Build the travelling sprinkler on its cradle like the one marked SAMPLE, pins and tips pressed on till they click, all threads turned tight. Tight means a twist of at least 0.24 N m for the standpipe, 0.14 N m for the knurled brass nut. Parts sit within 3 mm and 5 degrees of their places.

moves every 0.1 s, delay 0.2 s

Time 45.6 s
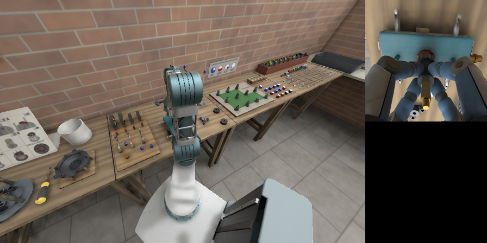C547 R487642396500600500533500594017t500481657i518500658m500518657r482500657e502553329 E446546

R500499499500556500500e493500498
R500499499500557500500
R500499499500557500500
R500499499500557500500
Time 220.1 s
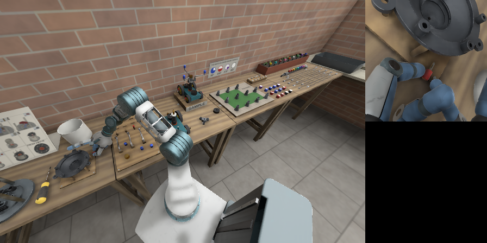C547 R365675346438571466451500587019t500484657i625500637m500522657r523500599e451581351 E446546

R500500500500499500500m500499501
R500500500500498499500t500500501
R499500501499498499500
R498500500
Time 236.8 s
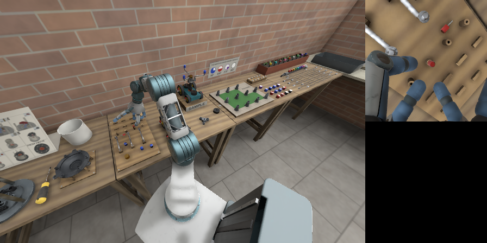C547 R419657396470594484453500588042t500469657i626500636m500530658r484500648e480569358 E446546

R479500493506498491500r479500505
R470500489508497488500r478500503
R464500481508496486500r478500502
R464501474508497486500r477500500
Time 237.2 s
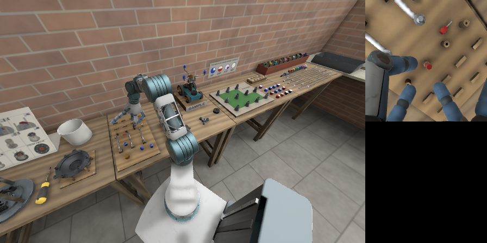C547 R415658395477597488452500588042t500469657i626500636m500530658r460500657e475569356 E446546

R469507471507498488500r477500499
R476513473505498492500r477500497
R487515484503499496500r477500496
R495513494r478500494
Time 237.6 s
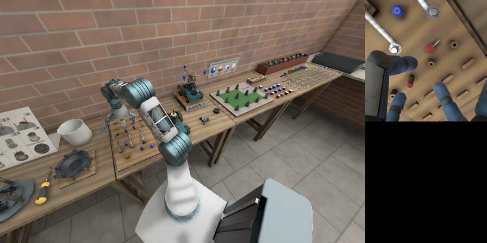C547 R401659386496600497448500585042t500469657i626500636m500530658r434500658e459569347 E446546

R499508498r478500492
Rr481500493
R500500500r486500494
Rr490500496
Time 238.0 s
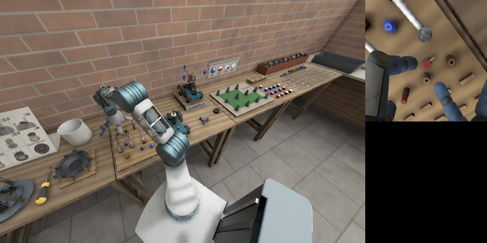C547 R398664381500600500447500585042t500469657i626500636m500530658r407500653e453571345 E446546

R501500501500500499500r492500496
R500500500r493500497
R499502500t500520502i456500519m500492477r544500506
R500506500t500529501i411500506m500490471r581500484
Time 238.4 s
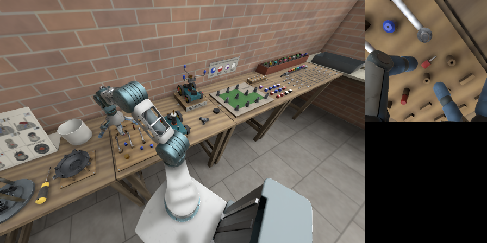C547 R398664381500600500447500585042t500469657i626500636m500530658r393500647e453571345 E446546

R500510500500501500500i408500489r580500478
R500512500t500512498i434500475m500496482r551500472
R500513500500501500500t500506498i472500479m500501492
R500512500i489500491m500501496r508500492
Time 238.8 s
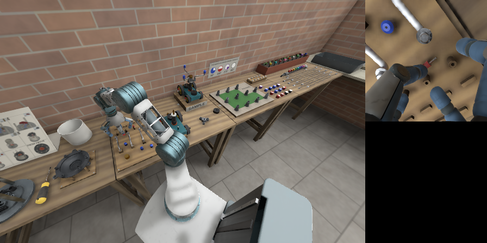C547 R398667381500600500448500585008t500494660i553500650m500521633r459500642e452572345 E446546

R500510500i494500494m500501498r503500497
R500508500i495500494
R500509500t500499501
R500510500
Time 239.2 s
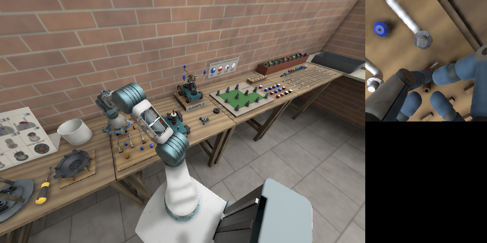C547 R397671381500600500448500586001t500501657i524500629m500521625r479500625e451573346 E446546

R501509499
Rt500493505
Rt500488507
Rt500486508
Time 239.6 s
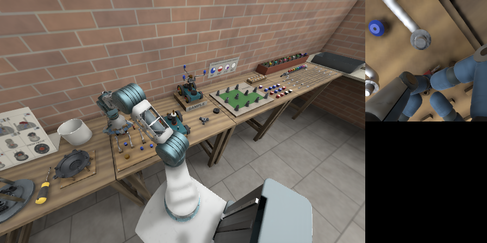C547 R397673382500600501449499586000t500509652i521500624m500520624r479500625e451574347 E446546

Rt500484509
Rt500483509
Rt500482509
Rt500481510
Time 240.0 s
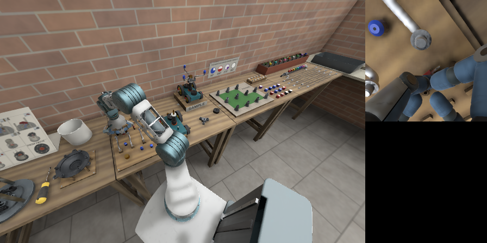C547 R397673382499600501448499586000t500509652i521500624m500520624r479500625e451574347 E446546

Rt500483509
Rt500480510
R501505497
R502500497t500479510
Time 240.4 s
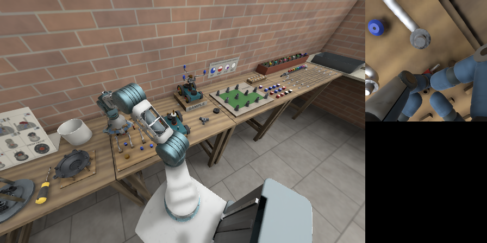C547 R397673382499600501449499586000t500507653i521500624m500520624r479500625e451574347 E446546

R502494497t500479510
R501488498t500481509
R499480502t500493503
R498470503t500510496
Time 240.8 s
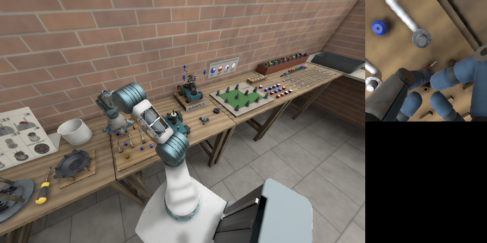C547 R397671382500600500448499586008t500493660i521500624m500520624r479500625e451573346 E446546

R499472502t500514494
R499481502t500512495e505499500
R499490502t500506497e503501501
hold
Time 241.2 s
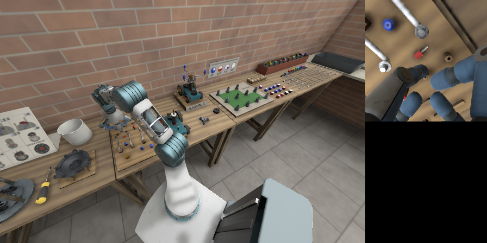C547 R397660382500600500448500586007t500494661i521500624m500520624r479500625e453570345 E446546

hold
hold
hold
hold
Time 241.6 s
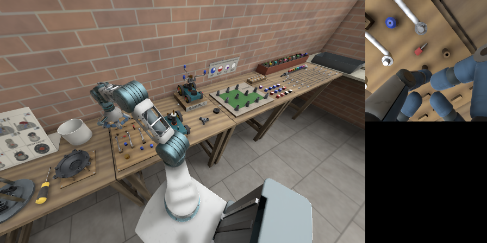C547 R397658383500600500448500586001t500500658i521500624m500520624r479500625e454571345 E446546

hold
hold
Rt500498501i501500502m500501502r499500502
Rt500481507i515500518m500510515r485500517
